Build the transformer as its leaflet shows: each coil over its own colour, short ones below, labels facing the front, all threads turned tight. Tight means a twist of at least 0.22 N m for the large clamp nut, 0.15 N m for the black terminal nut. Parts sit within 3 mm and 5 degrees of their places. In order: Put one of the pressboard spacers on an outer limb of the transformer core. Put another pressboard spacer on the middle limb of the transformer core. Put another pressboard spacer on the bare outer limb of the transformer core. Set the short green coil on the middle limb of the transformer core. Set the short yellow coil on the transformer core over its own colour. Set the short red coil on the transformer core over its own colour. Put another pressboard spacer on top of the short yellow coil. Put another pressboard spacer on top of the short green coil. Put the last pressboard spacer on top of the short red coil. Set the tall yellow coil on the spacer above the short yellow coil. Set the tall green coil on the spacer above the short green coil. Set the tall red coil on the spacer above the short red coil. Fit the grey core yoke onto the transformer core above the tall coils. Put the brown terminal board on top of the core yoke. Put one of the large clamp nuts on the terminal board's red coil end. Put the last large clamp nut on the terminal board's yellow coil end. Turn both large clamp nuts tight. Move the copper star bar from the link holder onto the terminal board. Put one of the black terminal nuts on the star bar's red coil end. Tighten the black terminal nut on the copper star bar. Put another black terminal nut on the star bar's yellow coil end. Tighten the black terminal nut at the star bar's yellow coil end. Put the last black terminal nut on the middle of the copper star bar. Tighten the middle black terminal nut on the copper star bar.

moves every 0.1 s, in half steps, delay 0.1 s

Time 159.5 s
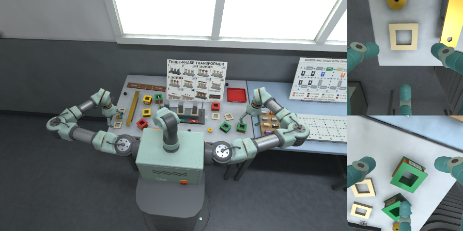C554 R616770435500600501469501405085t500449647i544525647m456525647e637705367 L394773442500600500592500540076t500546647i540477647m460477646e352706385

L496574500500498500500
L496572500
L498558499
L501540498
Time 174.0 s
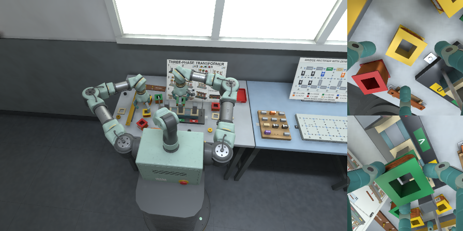C554 R507752463501600500408501460059t500462646i529517646m465520646e570696433 L444771468500600500545500589085t500551647i544474647m456475647e384703431

R502542497
R502558497t499515496i492494497
R502566497
R502566497
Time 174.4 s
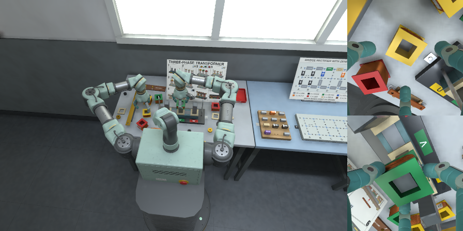C554 R506760462501600500408502460059t500462646i529517646m465520646e570701434 L444771468500600500545500589085t500551647i544474647m456475647e384703431

R501556498
R501540498500500500500
R502528497t499511497i494495498m513489496
R502514497t500504499i498498499m504496499
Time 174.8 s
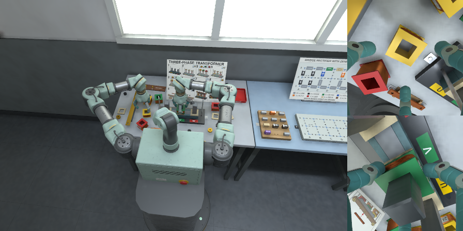C554 R507772463502600500408502460059t500462646i529517646m465520646e570709434 L444771468500600500545500589085t500551647i544474647m456475647e384703431

Rt500499500i501500500m499500500
Rt500498500i502501500m498501500
Rt500497500i503502500m497501500
Rt500496500i504502500m497502500
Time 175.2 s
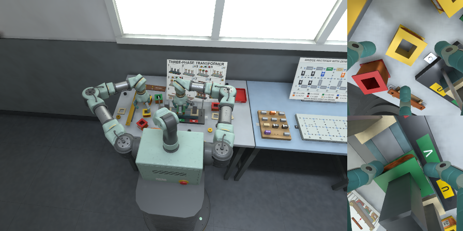C554 R507774462502600500408501460063t500459647i531518646m463521646e570711434 L444771468500600500545500589085t500551647i544474647m456475647e384703431

Rt500494500i508505500m495503500
Rt500496500m497502500
Rm500501500
Rm501500500
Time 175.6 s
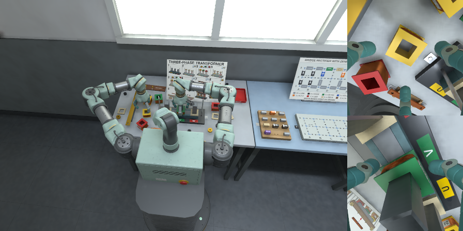C554 R507774462502600500408502460075t500454647i538522646m459523646e570711434 L444771468500600500545500589085t500551647i544474647m456475647e385703431

hold
hold
hold
R501496498
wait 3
R502472497 L502522497
R502442497t500496500i504502500m497502500 L504546498
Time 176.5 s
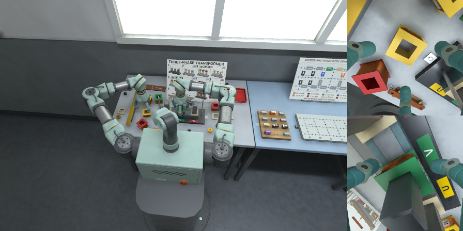C554 R506774462502600500408502460076t500454647i539523646m460524647e570710434 L444771468500600500545500589085t500551647i544474647m456475647e385703431

R504400498t500495500i505503500m496502500 L502566497
R506374497 L501568498
R518356497 L502556497
R535358492500502500500 L502538497t500496500i497502500m504502500
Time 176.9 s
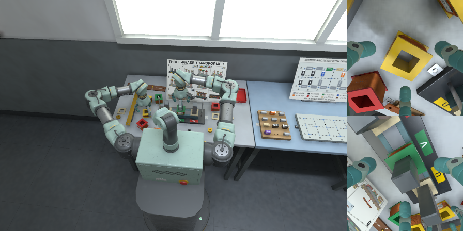C554 R507755463502600500408502460085t500450647i543525646m456525647e571700434 L444783468500600500545500589085t500551647i544474647m456475647e385709432

R560384489500506500500 L502518497t500488500i490506500m510506500
R586420488501510503500 L501506498m510506500
R614466488501516503500 Lt500488500i490506500m511506500
R633502490502522504500 Lt500487500i489506500m504502500
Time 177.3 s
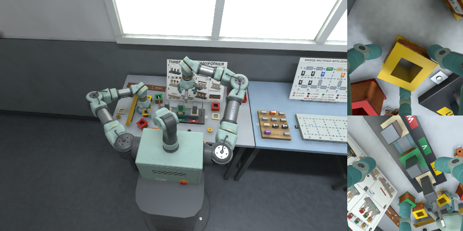C554 R519736461501600501407501464085t500449647i544526646m456525646e578685428 L444787468500600500545500589066t500541647i536479647m464479647e386712432

R644524496502528504500 Lt500498499i495503499m502501499
R646530504502530504500 Lt500495498i495503498m508506498
R644528515502532504500 Lt500491496i491506496m516512495
R642532522504532505500 Lt500486496i487508495m519514494
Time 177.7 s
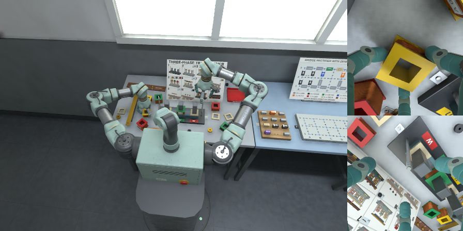C554 R545740461498600503402499481085t500449647i544526646m456525646e599689418 L444787468500600500545500589060t500538647i530483646m465478647e385713432

R632550528504530505500 Li487507495
R616572528504530505500 Li487506496m517514494
R586600523502526504500 Li488505496
R558616515503522502500
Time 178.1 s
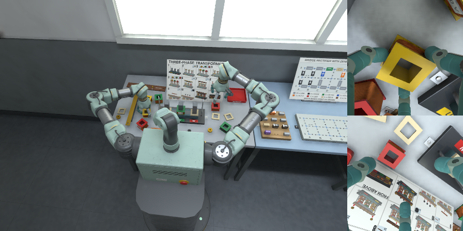C554 R569751467495600506400495501085t500449647i544526646m456525646e613697408 L444787468500600500545500589058t500538647i529484646m466479647e385713432

R530608508502514501500
R512584503502510501500
R503546499
Li488505496m516515494
